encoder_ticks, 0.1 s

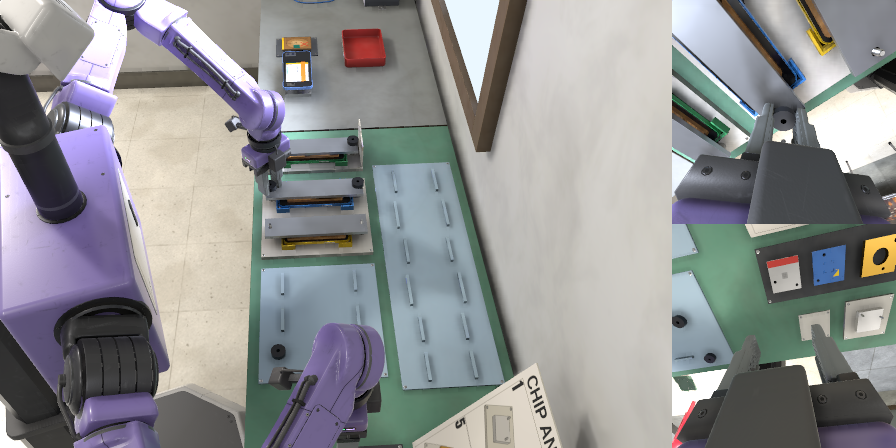R joints 155 96 36 133 -40 -128 103, 353 -346 981, 0 0 -100, -28 -96 0, 63. L joints 139 58 26 126 -61 -71 6, 404 272 877, 0 1 -100, -91 -41 0, 25. Torso joints 724. Base. Camera 213 -705 1879, 22 62 -76, 94 -34 0
3816,3144,2460,3564,1591,588,3215,63,3624,2704,2344,3480,1351,1235,2118,25,724,0,0,2048

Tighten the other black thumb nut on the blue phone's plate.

3816,3144,2459,3563,1590,588,3214,63,3581,2741,2397,3479,1340,1191,1721,17,724,0,0,2048
